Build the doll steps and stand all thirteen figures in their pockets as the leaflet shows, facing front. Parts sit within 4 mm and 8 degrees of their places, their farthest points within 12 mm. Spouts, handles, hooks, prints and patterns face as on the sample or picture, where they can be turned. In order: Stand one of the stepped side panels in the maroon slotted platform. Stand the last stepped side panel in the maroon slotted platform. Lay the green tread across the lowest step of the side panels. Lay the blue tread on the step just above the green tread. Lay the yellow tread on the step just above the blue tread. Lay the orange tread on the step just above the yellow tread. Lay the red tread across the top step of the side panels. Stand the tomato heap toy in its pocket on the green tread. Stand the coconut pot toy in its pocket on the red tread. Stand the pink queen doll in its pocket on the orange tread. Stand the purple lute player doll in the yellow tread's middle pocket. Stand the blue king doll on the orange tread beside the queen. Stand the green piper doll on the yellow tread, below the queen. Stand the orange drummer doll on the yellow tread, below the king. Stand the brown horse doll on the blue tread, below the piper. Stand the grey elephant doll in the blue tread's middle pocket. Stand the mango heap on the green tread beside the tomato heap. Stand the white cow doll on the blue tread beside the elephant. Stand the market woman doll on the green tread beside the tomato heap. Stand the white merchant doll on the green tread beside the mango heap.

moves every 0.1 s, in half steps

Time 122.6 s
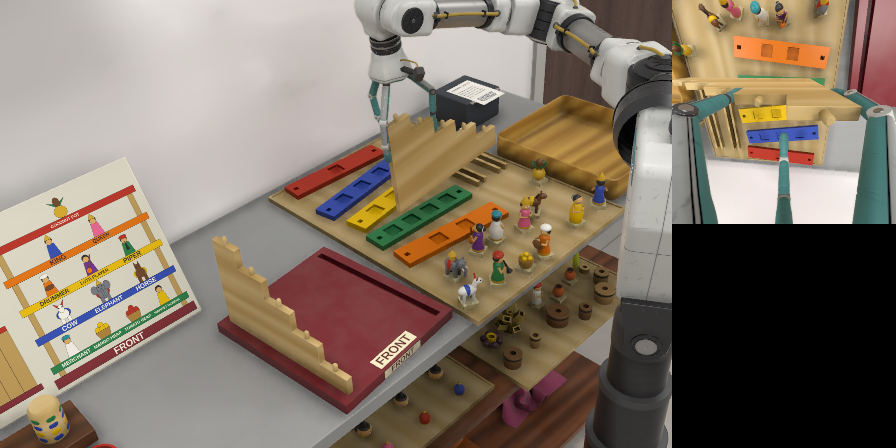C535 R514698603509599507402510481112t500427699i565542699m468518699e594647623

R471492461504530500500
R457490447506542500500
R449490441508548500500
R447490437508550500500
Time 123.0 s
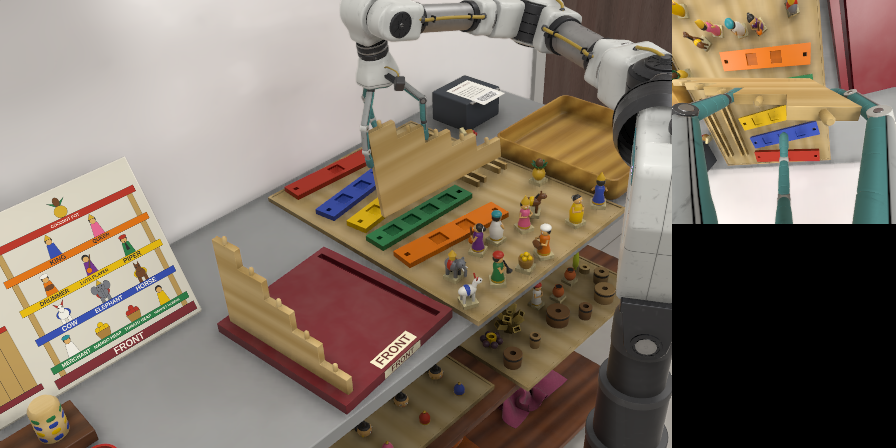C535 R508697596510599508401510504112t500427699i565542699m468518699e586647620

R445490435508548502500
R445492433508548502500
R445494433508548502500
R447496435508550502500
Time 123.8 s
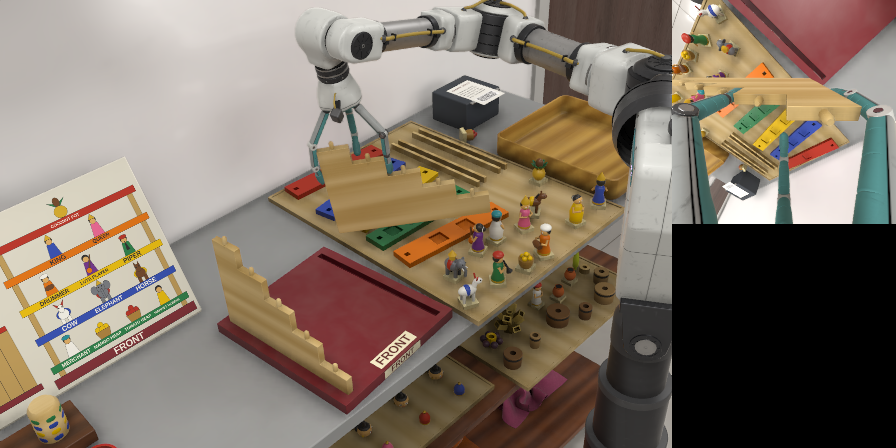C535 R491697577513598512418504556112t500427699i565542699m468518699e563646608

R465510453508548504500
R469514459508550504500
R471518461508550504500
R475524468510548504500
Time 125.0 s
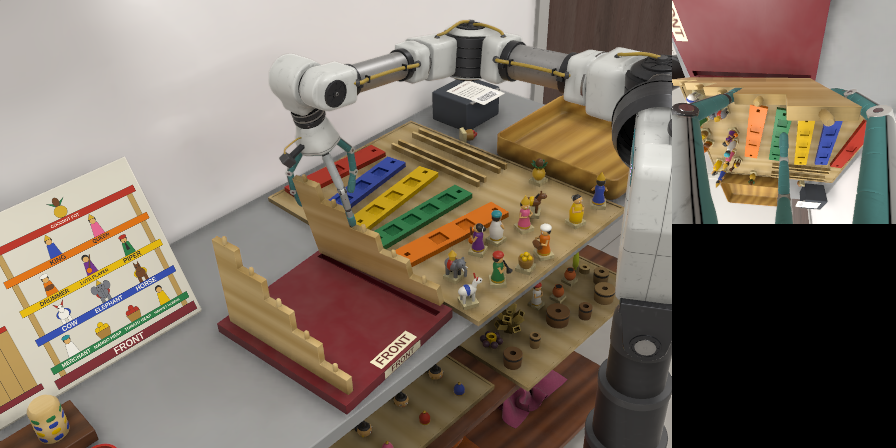C535 R481712567516598514466492594112t500427699i565542699m468518699e550652598

hold
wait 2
R500500498498502500500
R498502498e502490502
R496502498500504500500e500486500
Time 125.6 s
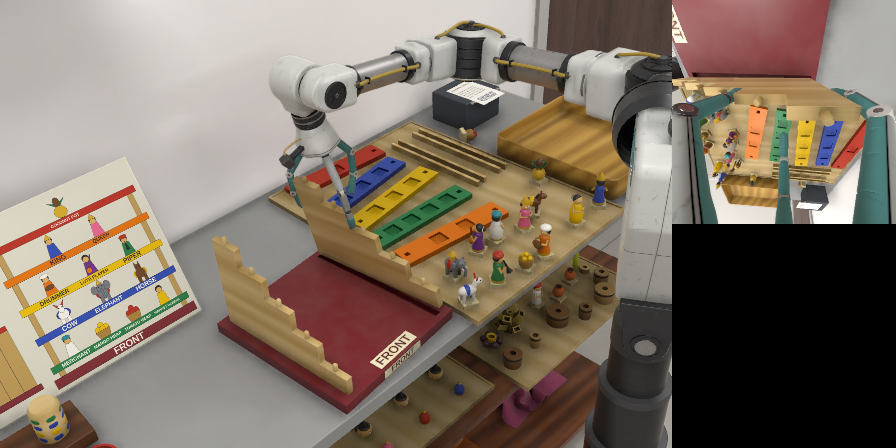C535 R481712567517598514467492594112t500427699i565542699m468518699e550652598

R496502498e500480500
R498502498e500482500
R498502496e500480500
R496504492e498480498
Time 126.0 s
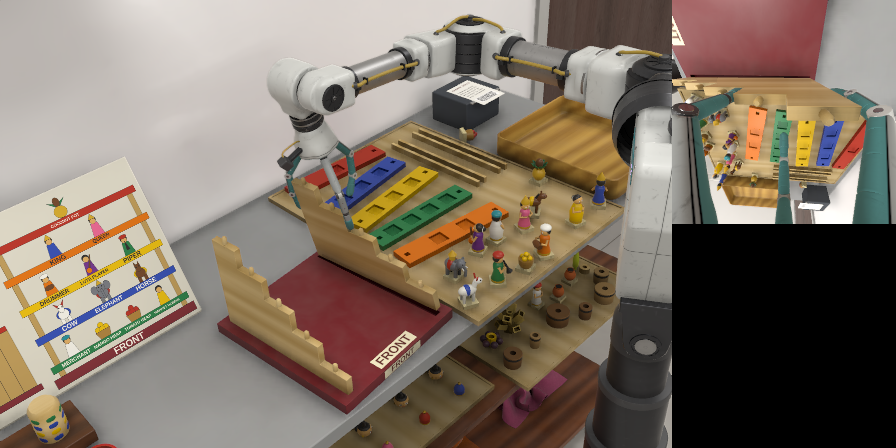C535 R480713567517598514468492594112t500427699i565542699m468518699e550649598

R492502490498500502500e498482498
R496502492496500506500
R506502502492500510500
R520504514486500516500
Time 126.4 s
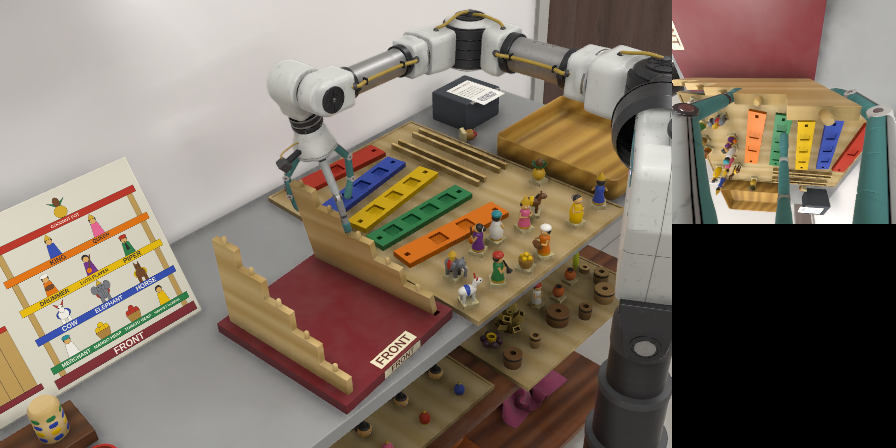C535 R479714566514598513468493595112t500427699i565542699m468518699e551647599

R530506525480500520500
R535508529478500524500
R533510529480500522500
R528510521484500516500
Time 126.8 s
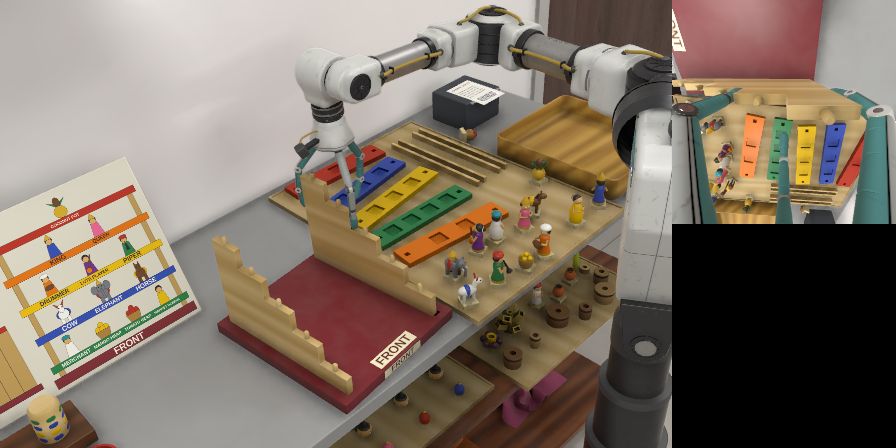C535 R483716570502600502469499595112t500427699i565542699m468518699e564650609

R518506510490500510500
R508504502
hold
R502502496500500500500
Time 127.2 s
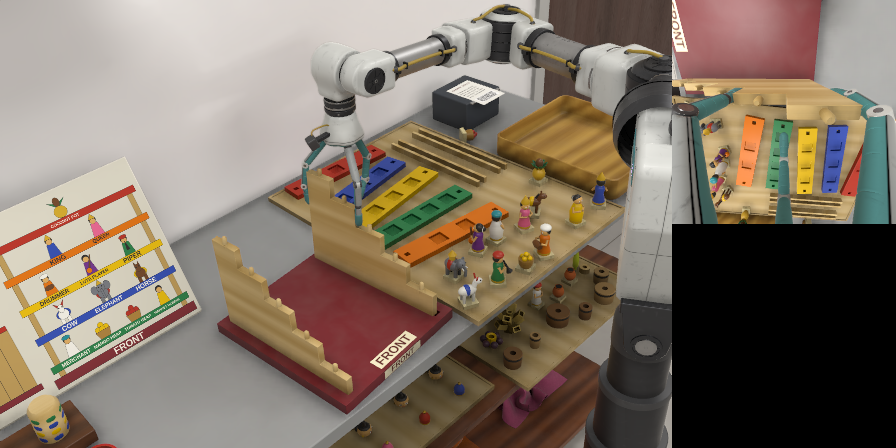C535 R485716572497600497469502595112t500427699i565542699m468518699e569651613

hold
hold
R502494496
R502486494
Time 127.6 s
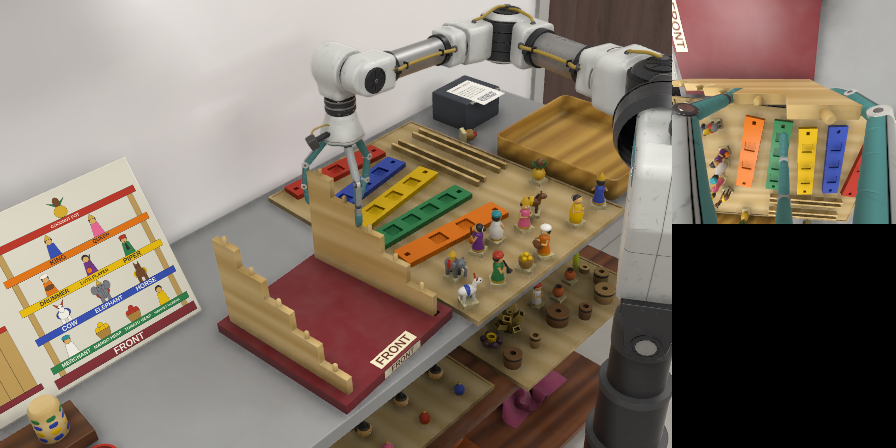C535 R485716572497600496469503595112t500427699i565542699m468518699e570651613

R496482490506500496500
R492478486510500490500
R484480480514500484500i479470502
R480484476518500480500
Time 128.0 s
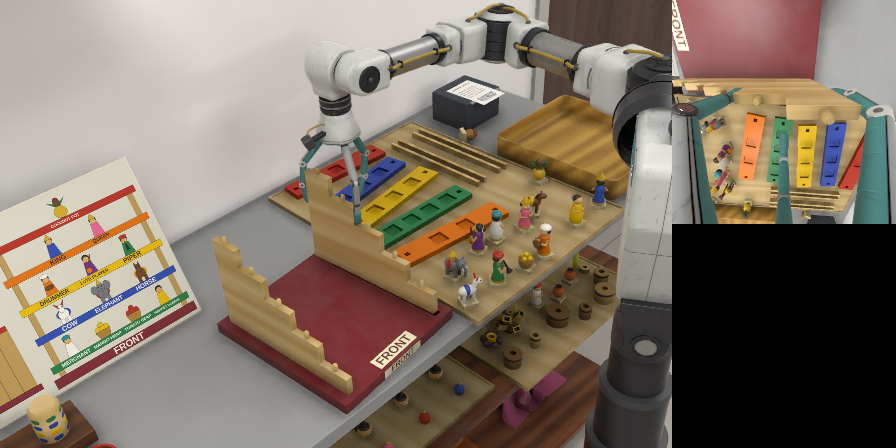C535 R484714570502600501469500595112t500427699i566541699m468518699e565649610

R478488474520500478500e427476447
R480490474520500480500
R484492478516500482500
R488492484512500488500i478472502e461466463
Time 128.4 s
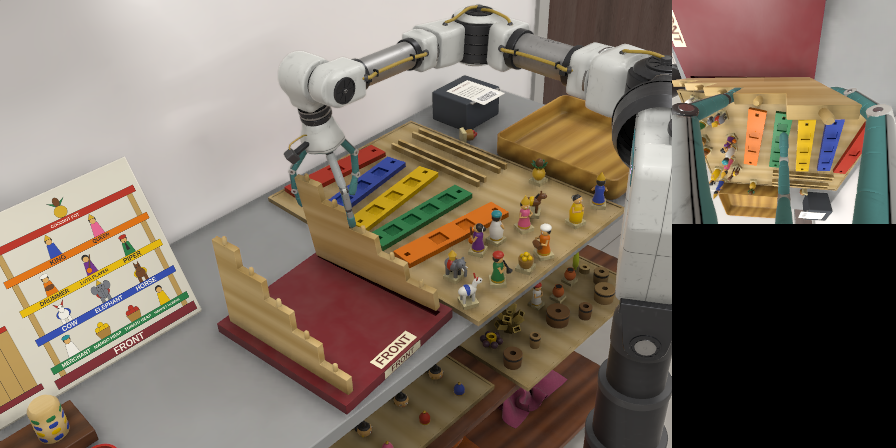C535 R481713568513598511469493595112t500427699i567541699m468518699e554646601

R494494490e476470478
R498494494504500496500
hold
hold
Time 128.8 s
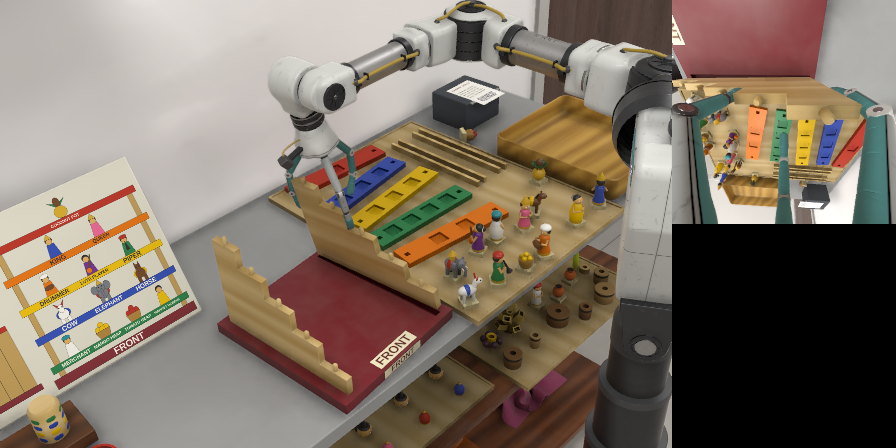C535 R481712567517598515468491594112t500427699i567541699m468518699e551642598

hold
Ri477473502
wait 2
R502500498500502500500
R504504498
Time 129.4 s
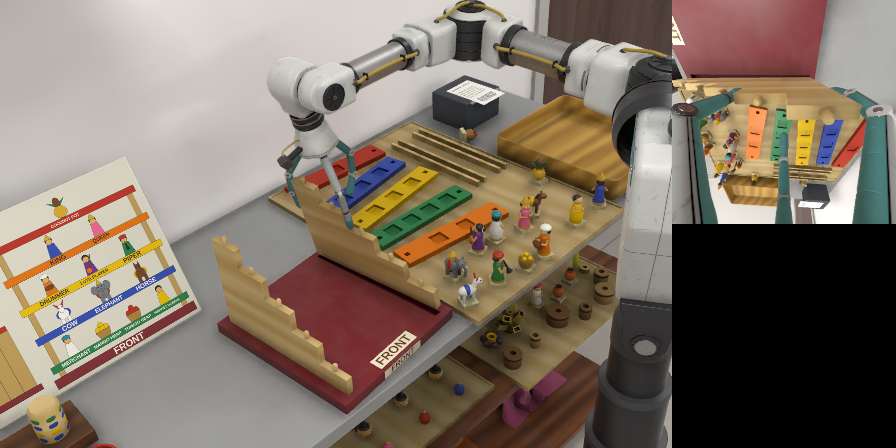C535 R481712567517598515469491595112t500427699i567541699m468518699e550642598

R504508498
R502506496
R496504492
R492502488498502500500
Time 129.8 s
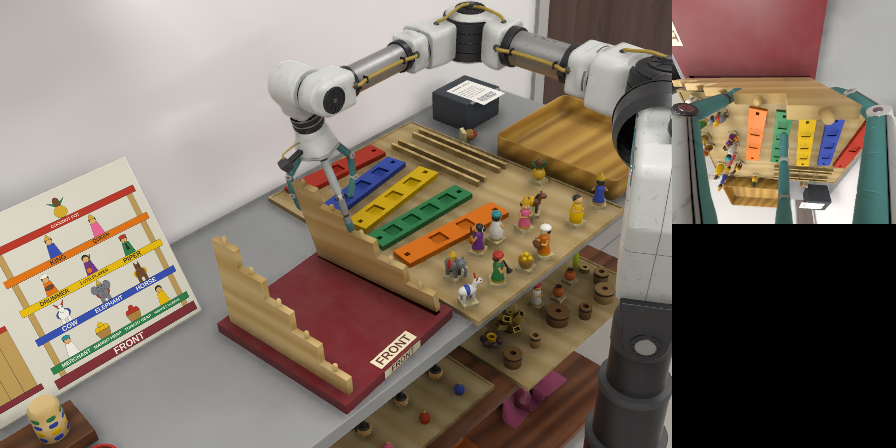C535 R480714567517598515469491595112t500427699i567541699m468518699e550643598

R498504492496502504500
R506504502492500510500
R520506514486500516500
R530506525480500522500
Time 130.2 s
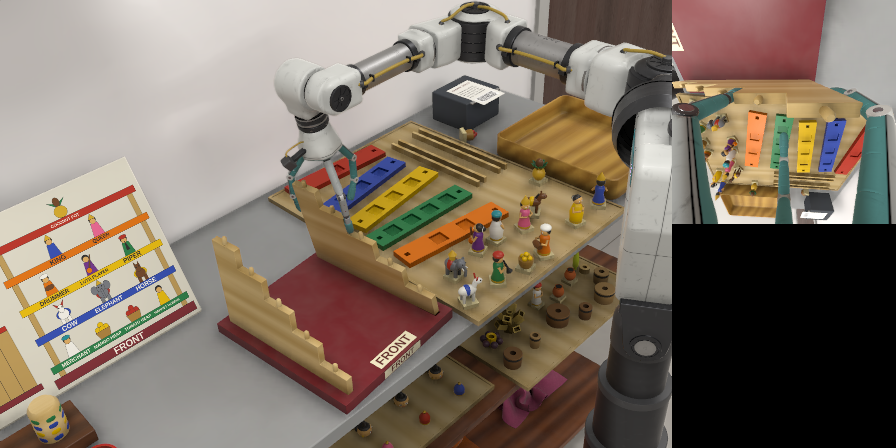C535 R481715567512599510470494595112t500427699i566541699m468518699e553644601

R533508529478500524500i477474502
R533508529478500524500
R526506520484500518500
R518504510490500512500
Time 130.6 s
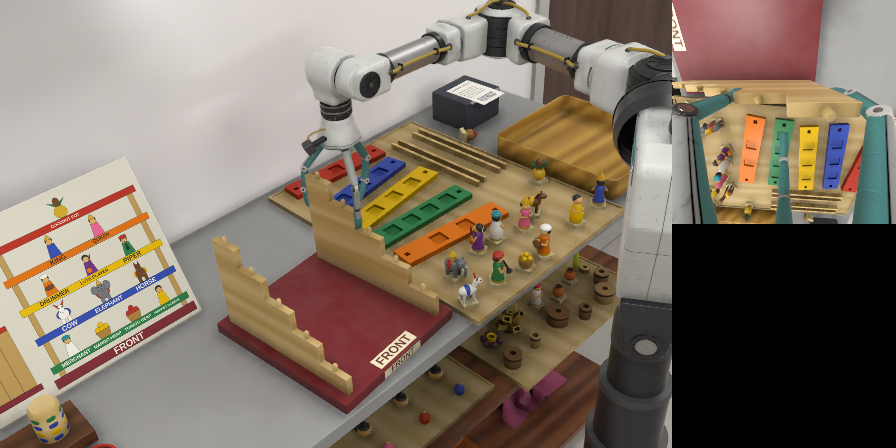C535 R485717571500600499470501595112t500427699i566541699m468518699e567647611

R508502502
hold
hold
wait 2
R502508496506500502500
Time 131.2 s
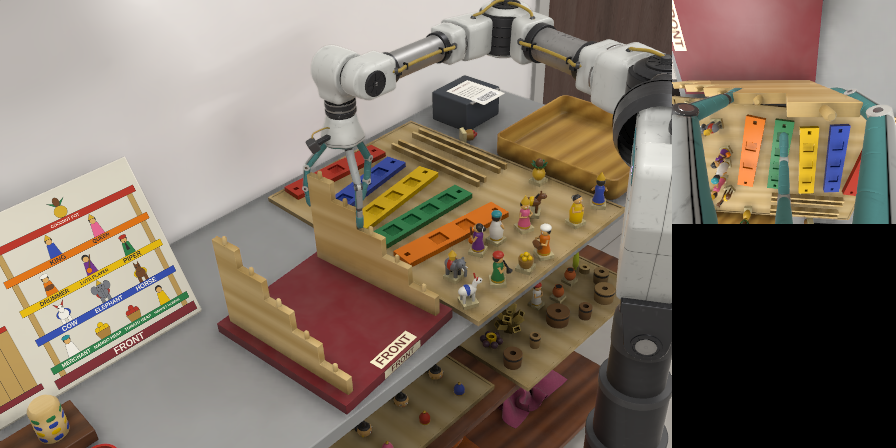C535 R486717571498600497470502595112t500427699i566541699m468518699e569648613

R502516494512500504500
R504522494514500508500
R504522496514500510500
R506524498514500512500
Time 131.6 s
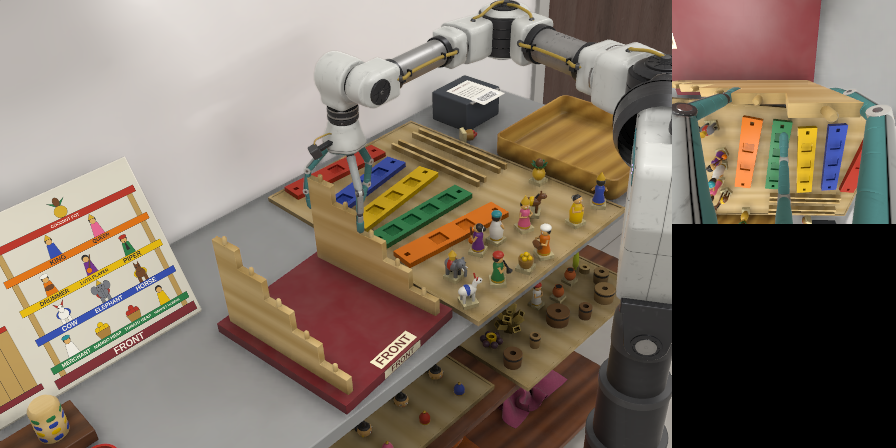C535 R485719571496600502469497595113t500425698i565540699m468518699e569649613

R508526498514500512500
R506524498512500508500
R504522498510502504500t500524503i474482502
R502516500506502498500
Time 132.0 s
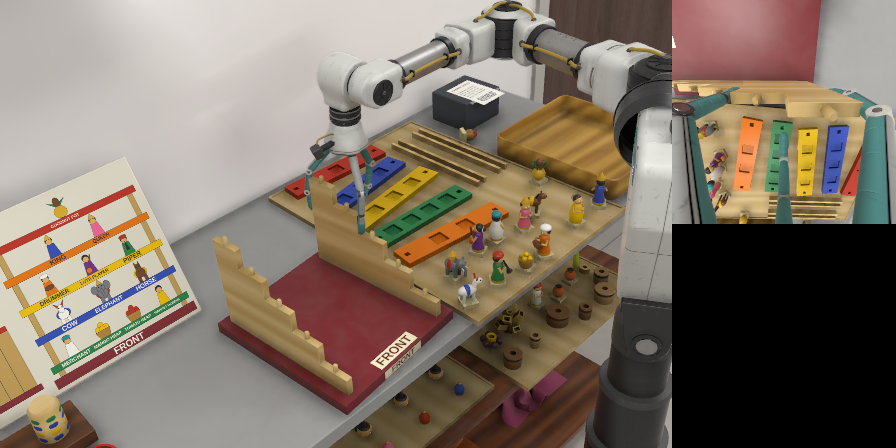C535 R486720571495600500469499595112t500424698i564540699m468518699e570649613

R500510500502502494500e492496496
R498504500502502492500
R498498500
R500496500504502496500t500521502i477477502
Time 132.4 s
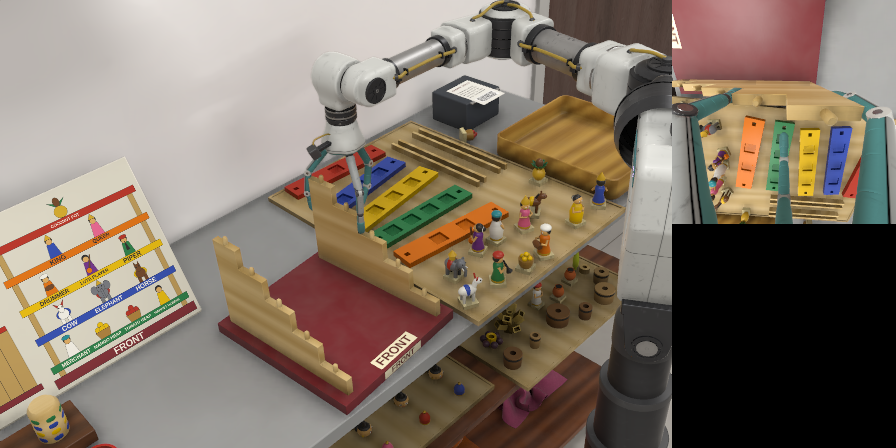C535 R486720571499600498469501595111t500427699i562544699m468518699e569648612

hold
R502496498
hold
hold
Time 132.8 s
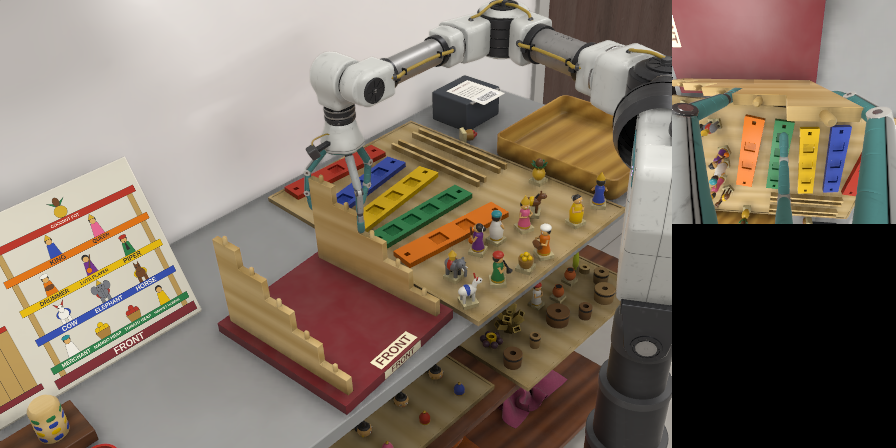C535 R486720571500600499469500595111t500427699i562544699m468518699e568648612

R500496500502504498500t500510501i488488502
R500494502t500499500i500499500
Ri501500500m499501500
R500494500502502500500t500499500i501501500m498501500
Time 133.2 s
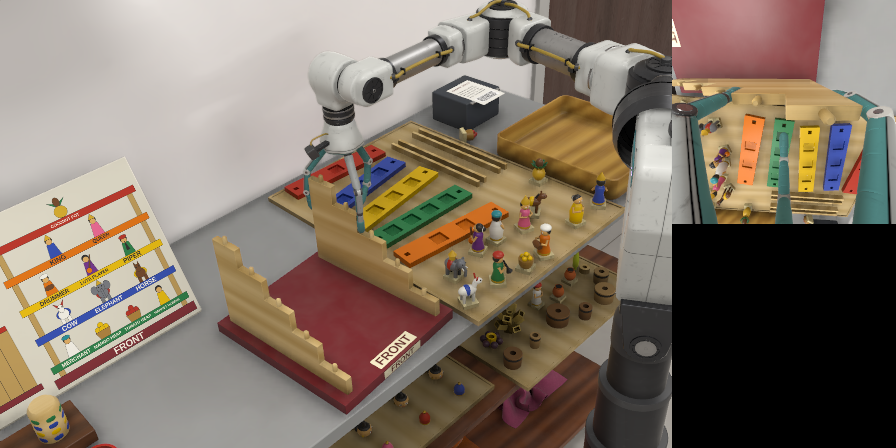C535 R486720572501600500470500595114t500424699i564544699m468518699e568648612

R500496498502502500500t500499500i501501500m497502500
R500496498t500499500i502502500m497502500
Rt500493500i508502500m489506500
Rt500487500i513502500m480511500
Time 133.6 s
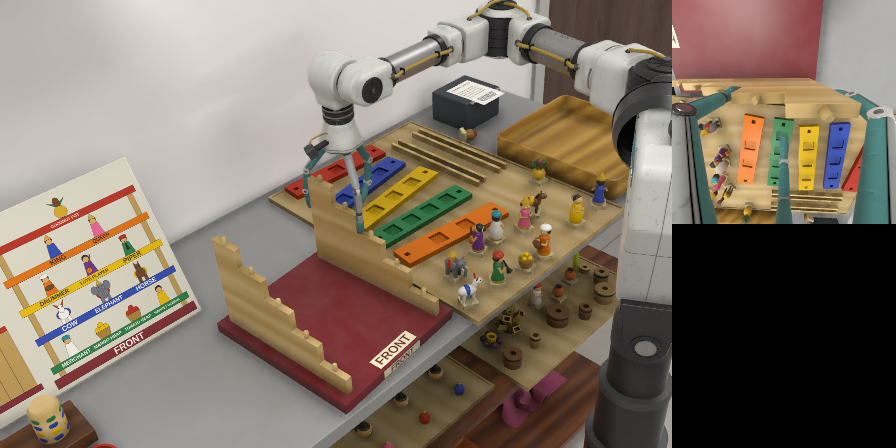C535 R485719572501600501471499596124t500420699i567546699m463522700e568648612

Rt500488501i511501501
Rt500501501i502498501m485509500
Rt500501500i503500500m482511500
Rt500494500i506502500m480512500
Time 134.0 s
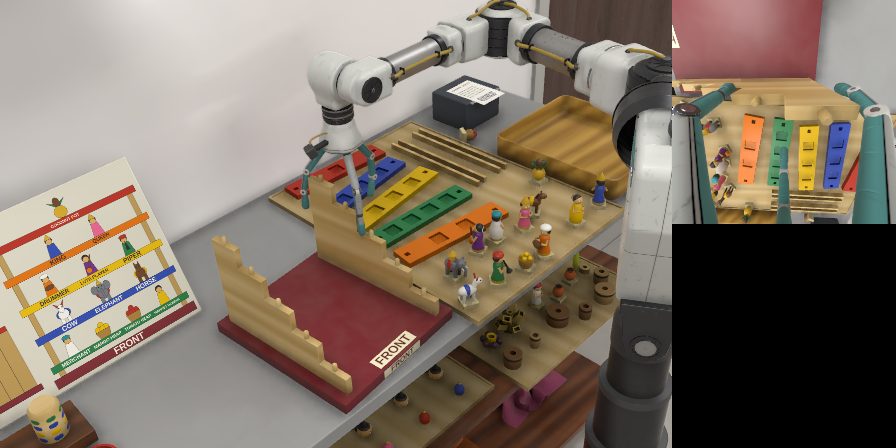C535 R485719572501600501471499596153t500413700i577546700m438536700e568648612

Rt500491500m485509500
Rt500496500
Rt500502500
Rt500504500
Rt500504500
Rt500504500i499499500
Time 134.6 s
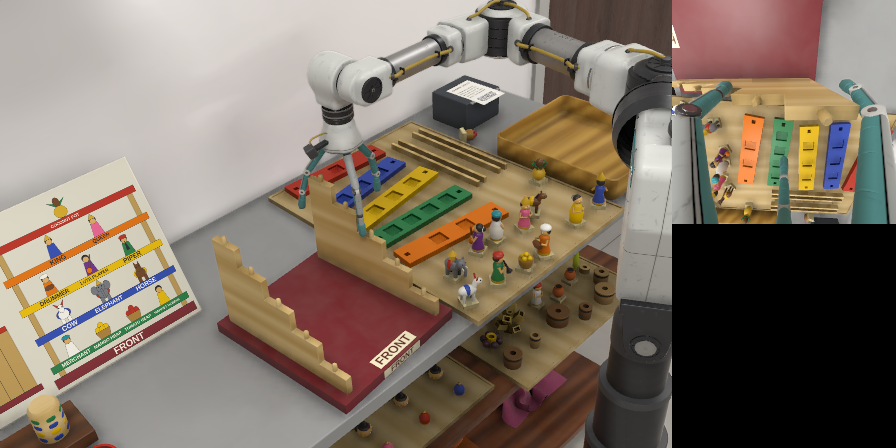C535 R485719572501600501471500596172t500409700i584549700m423545700e568648612

hold
Rt500501500i499498500
Ri500499500
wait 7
Ri501500500
hold
hold
hold
hold
Ri499500501
hold
hold
hold
Ri498498501
hold
Ri498498500
hold
hold
hold
hold
Ri501500500
hold
hold
R502482496
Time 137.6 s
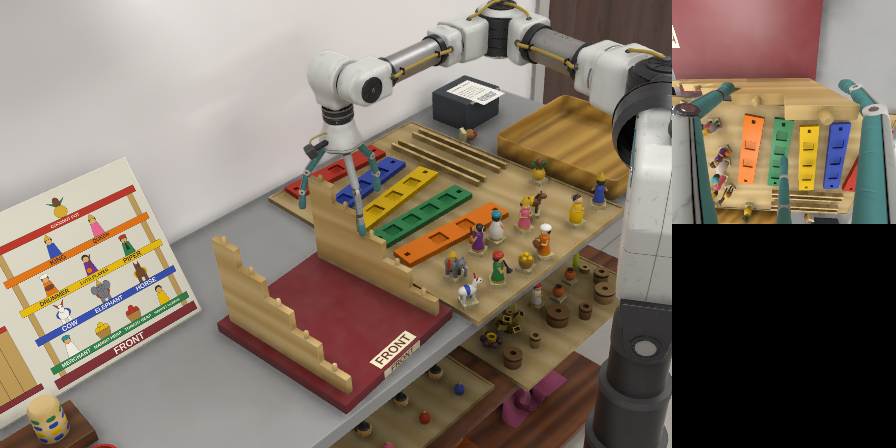C535 R485719572501600501471500596170t500411700i584548699m423545700e568648612

R502466496
R502438496
R502416496i500501500
R504396498
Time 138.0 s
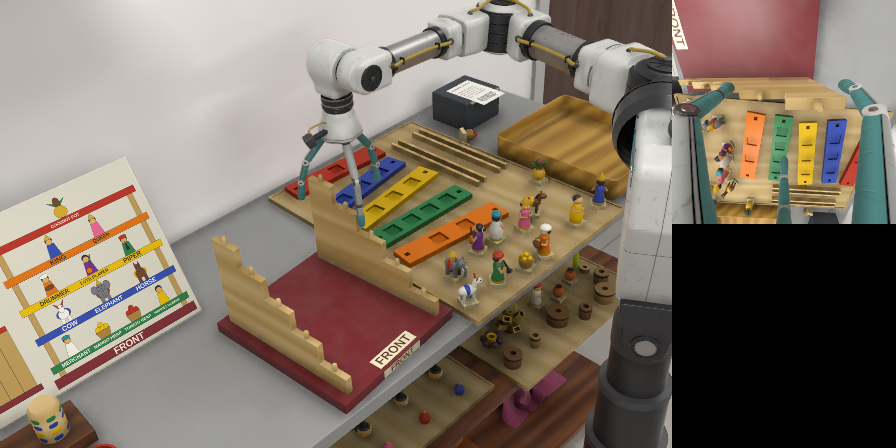C535 R486712572501600501471499596170t500411700i583548699m423545700e568645611

R508394504500498500500t500502500i497499500m501499500
R528442523500490500500t500508500i492495500m506496500e532478517
R551504547500482500500t500511500i490494500m509495500e559504533
R569554565500480500500t500511500i490494500m509495500e585524546
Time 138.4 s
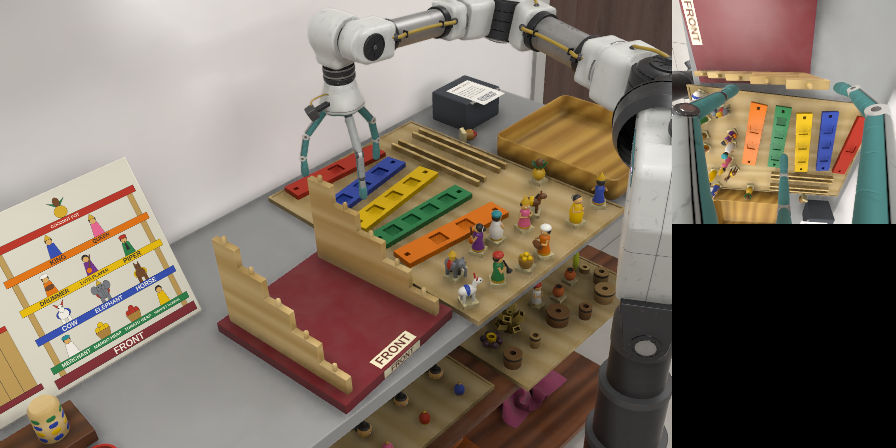C535 R489701575500600501467499594152t500420700i575543700m430541700e571640613

R575574571500480500500t500511500i490494500m509495500
R571572565500484500500t500511500i490494500m509495500
R561564553500488500500t500511500i490494500m509495500
R547548539500492500500t500511500i490494500m509495500
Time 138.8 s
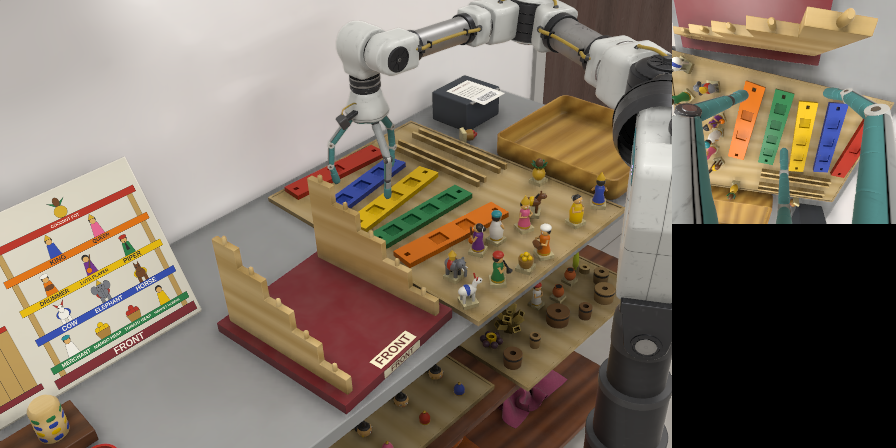C535 R500713586500600500458500591123t500435700i561535700m441534700e585645620

R534534527500494500500t500511500i490494500m509495500
R524522518t500511500i490494500m509495500
R518518514500496498500t500504500i490494500m509494500
R522522518500494500500t500504500i491495500m503498500
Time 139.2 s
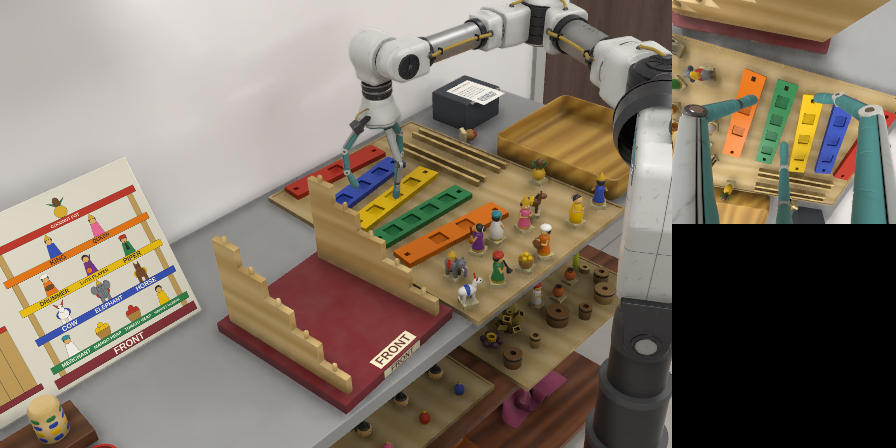C535 R504718591500600500455500589095t500448700i548528700m453527700e591648622

R532532527500492500500i496498500m504498500
R545550541500490500500t500503500i497499500m504498500
R559564551500486500500t500509499i490494499m513493499
R565578561500484500500t500502500i498498500m502499500
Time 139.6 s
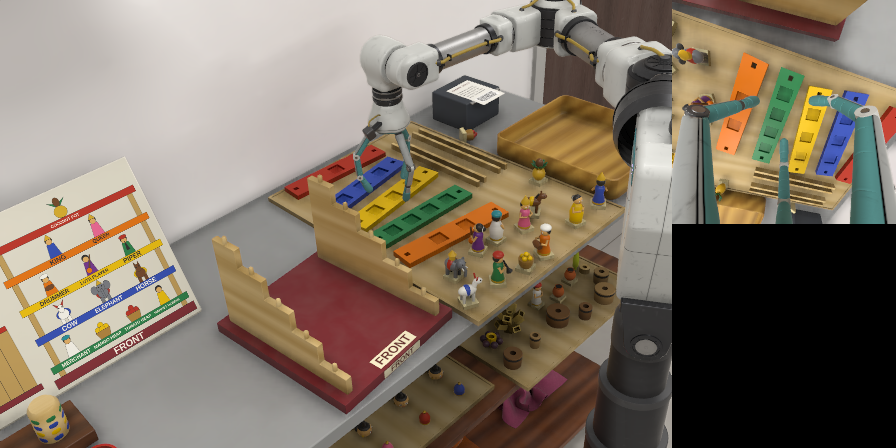C535 R510725597500600500450500587080t500453699i540523699m460523700e598650624

R569584563500480500500t500497500i503501500m497502500
R561584557500478500500m494503500
R551578545500478500500i502502500
R533564529502482500500
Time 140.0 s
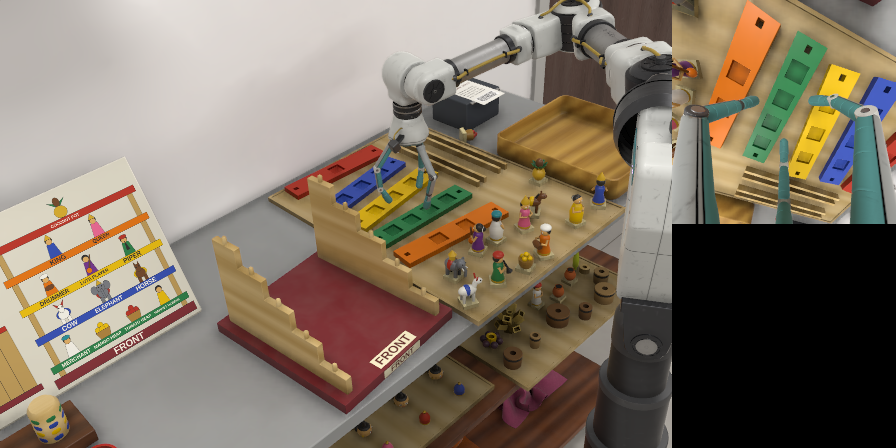C535 R520739606500600500440501580086t500451699i543524699m457525700e609654625

R520548516502488500500
R510530504
R504514500
R502506498
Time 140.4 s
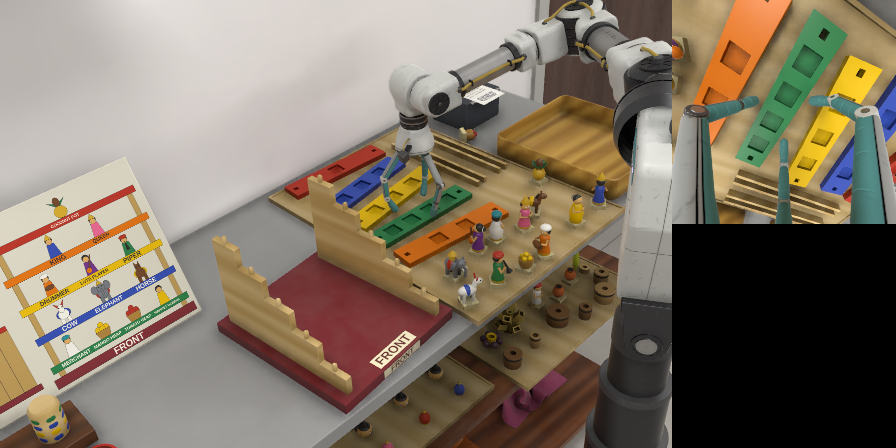C535 R523746609500600500436500577086t500451699i543525699m457525700e611656625

hold
hold
hold
hold
R500510498500500502500
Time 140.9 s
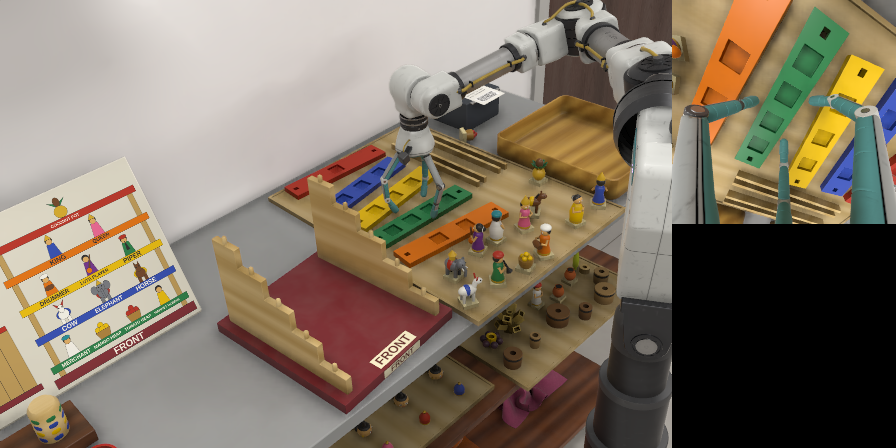C535 R523746609500600500436500577086t500451699i543525699m457525700e611656625

R500522500e500500500
R500530500
R500528500
hold
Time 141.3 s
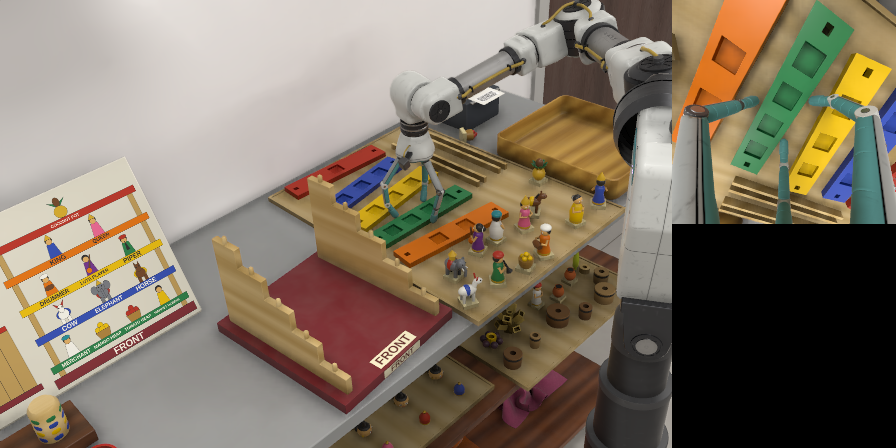C535 R522750609500600500436500577086t500451699i543525699m457525700e611656625

hold
hold
Rt500503500i498498500m502499500
Rt500508500i493496500m507496500
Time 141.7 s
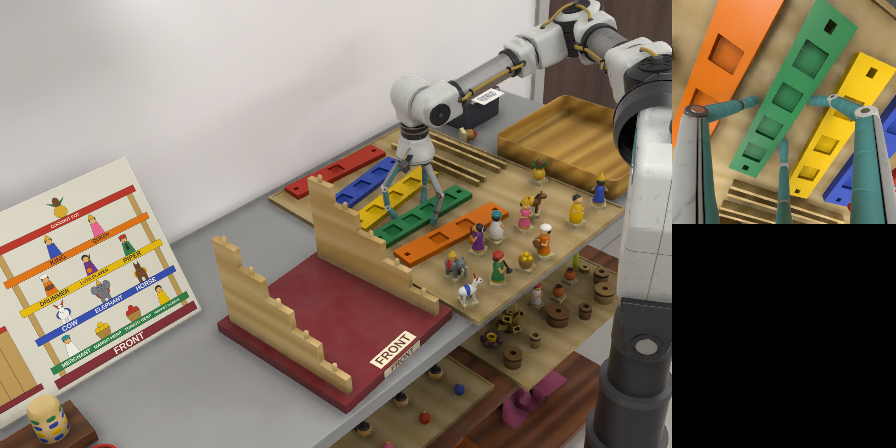C535 R522752609500600500436500577085t500451699i542524699m458524700e611657625

Rt500512500i490494500m510494500
Rt500506500i490494500m510494500
Rt500502500i498498500m502498500
Rt500509498i495494498m505494498
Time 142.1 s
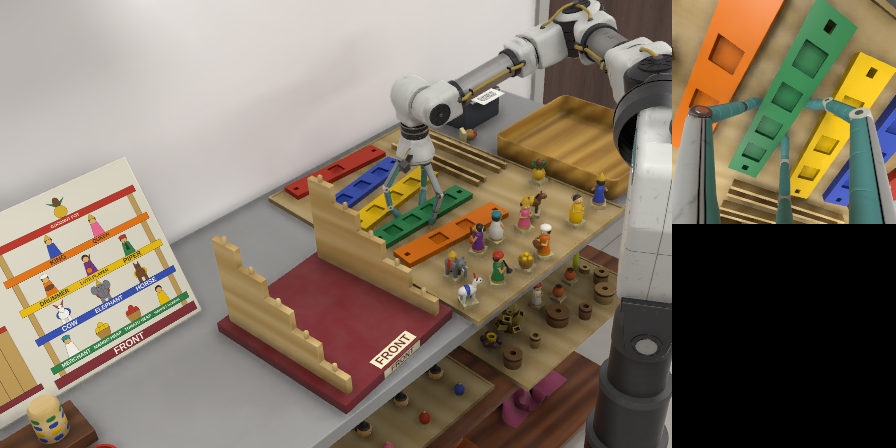C535 R523752609500600500436500577071t500455700i534522700m465522700e611657625

Rt500515497i489490497m511490497
Rt500517497i486488497m513488497
Ri489488497
Rt500515498i493487498m507488498
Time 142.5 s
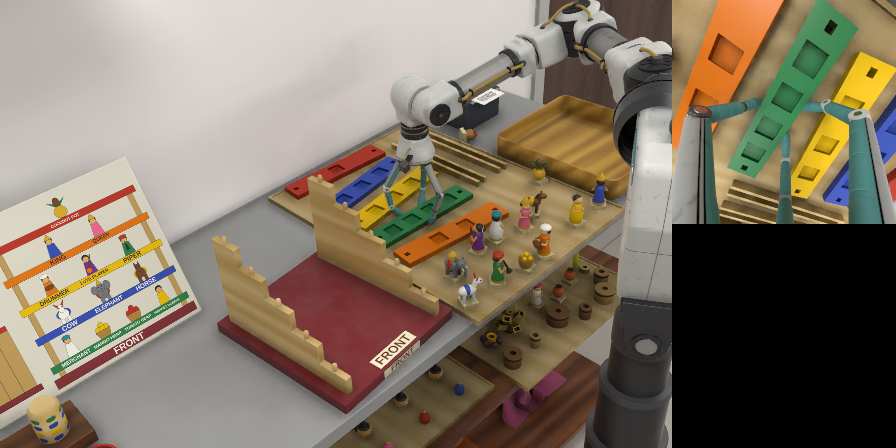C535 R523752609500600500436500577065t500456699i529521699m470521699e611657625

Ri495487498
R500490496m505487498
R500482496i496487498
R500470498
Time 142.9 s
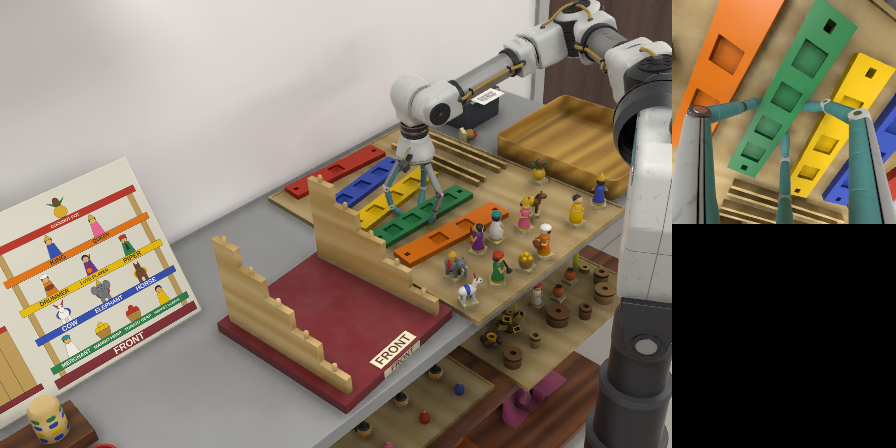C535 R522751609500600500436500577065t500455699i530520699m470520699e611657625

R502462498i497487498m504487498
R502464498
R502470496m502487498
R500478496
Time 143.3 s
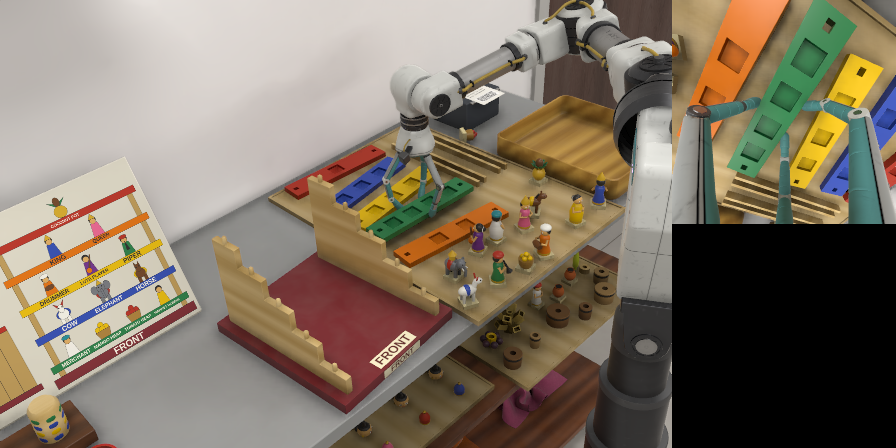C535 R523746609499600500436499577065t500455699i530519698m470519699e612655625

R500486496i498487499
hold
R502494498
hold
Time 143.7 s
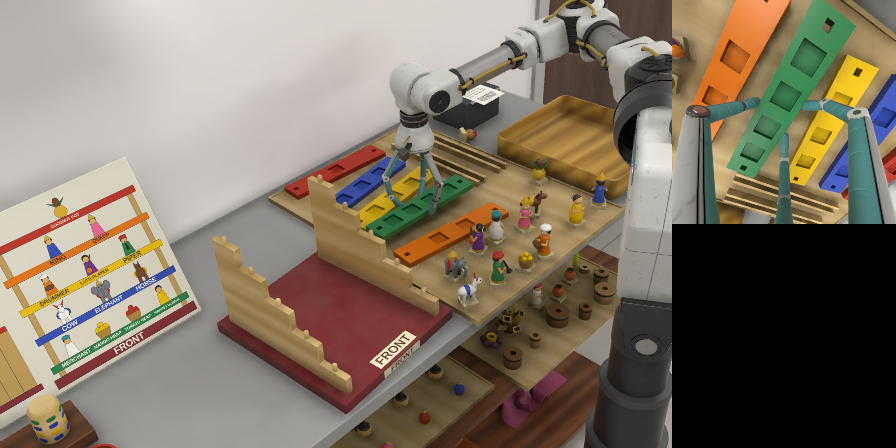C535 R522744609499600500436500577065t500454699i531518699m470518699e612655625

hold
hold
R502480496
R502458496500498500500
R500422494
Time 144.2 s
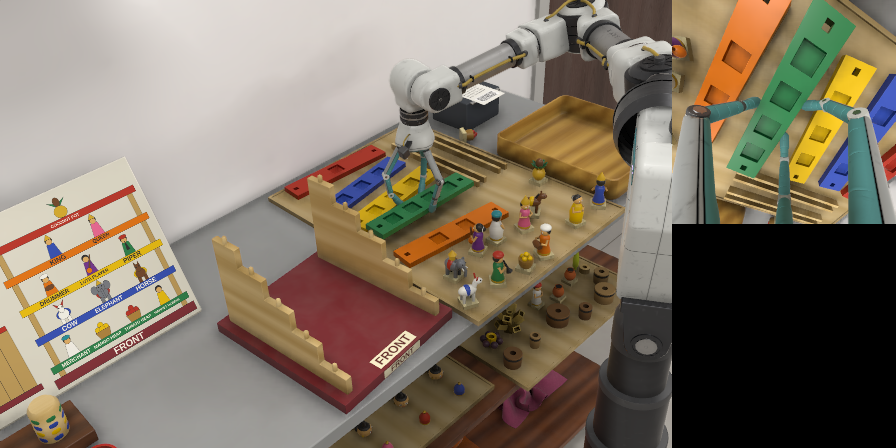C535 R523742609500600500436500577065t500454699i531518699m470518699e612654625

R498390490
R496360482500498500500
R495344470500496500500i488492497m511493498e492458502
R491338454498494498500e480456498
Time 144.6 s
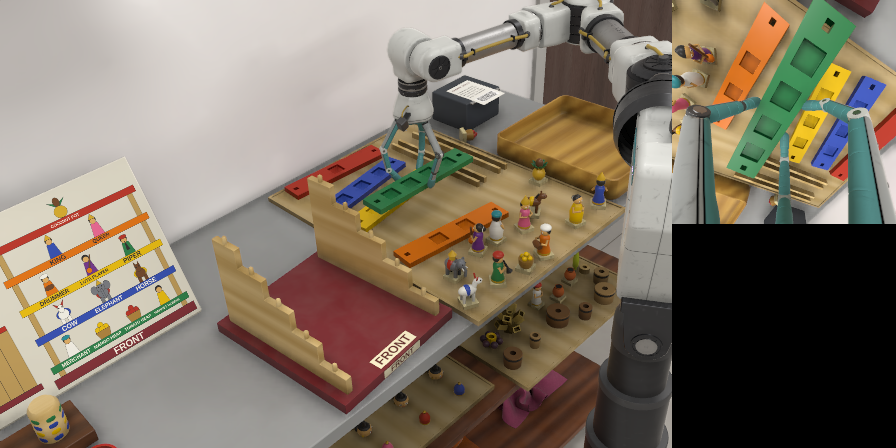C535 R522723607499600500435499576065t500454699i530519699m470519698e613650625

R487344434498494498500e466456497
R478364406500494498500i494490498m507488498e444458493
R472392379500494498500e426462489
R465436357500494498500i496489498m505488498e414470484
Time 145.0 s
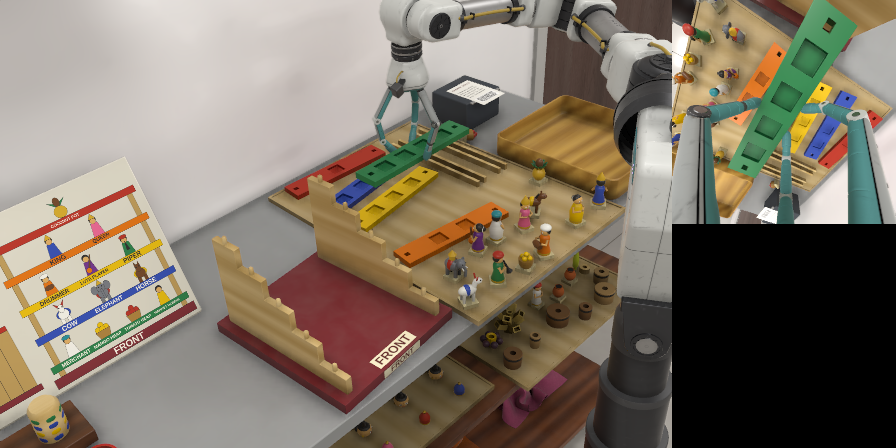C535 R519701594499600500433500574061t500455699i526520698m474520698e604643624

R461474343500494500500e408480480
R461510337500494500500e400490474
R461530335498494500500i496488499m504488498e395502468
R463542337e393506462
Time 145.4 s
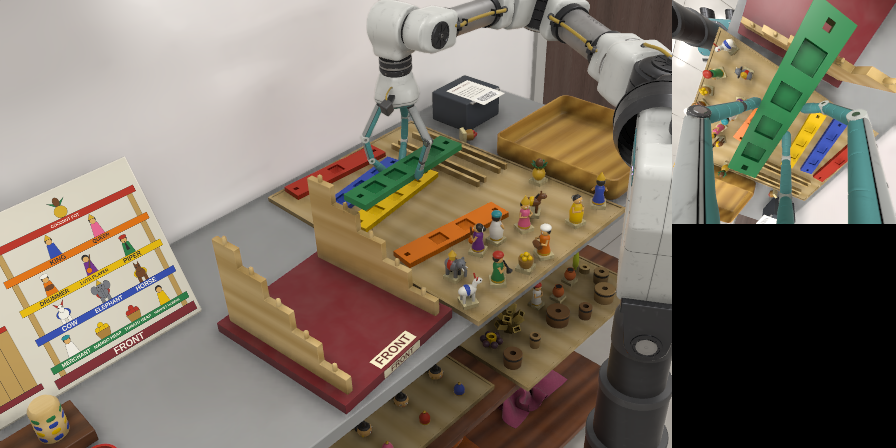C535 R512699569500600500430500572061t500455699i526520698m474520698e587640620

R461546337498496500500
R461548337498496500500
R461550337i497488498m503487498
R463552339498496500500
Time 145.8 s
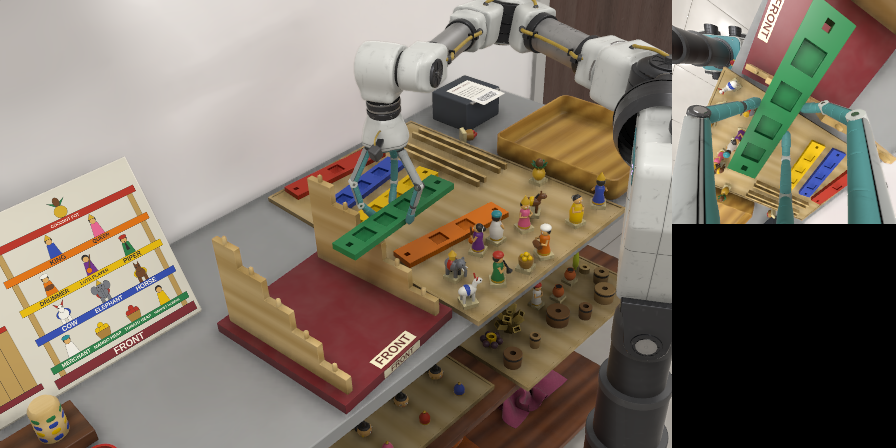C535 R505707544500600499429501570061t500455699i526519699m473520698e567641611

R463556341e390522418
R465566345498496502500
R467578355500496502500i499488498m503488498
R472588379500496502500
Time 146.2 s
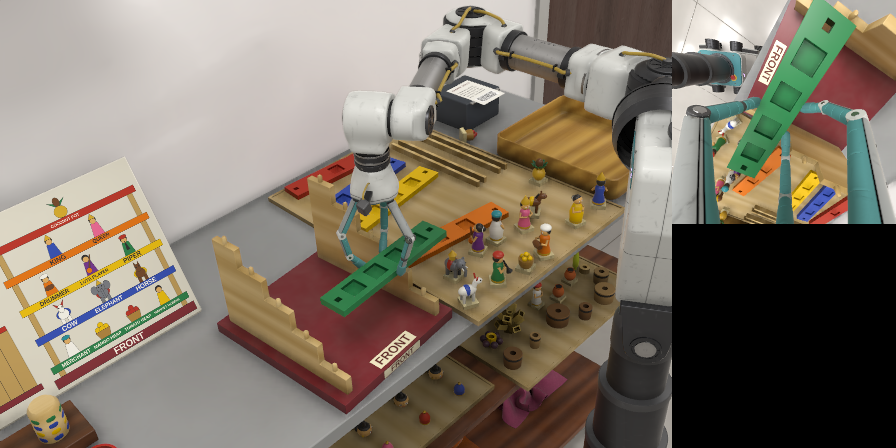C535 R499718519501600499427501569061t500455699i526519698m473519698e548646596

R480594406498496502500
R489582442m502487498
R495562470
R500538490
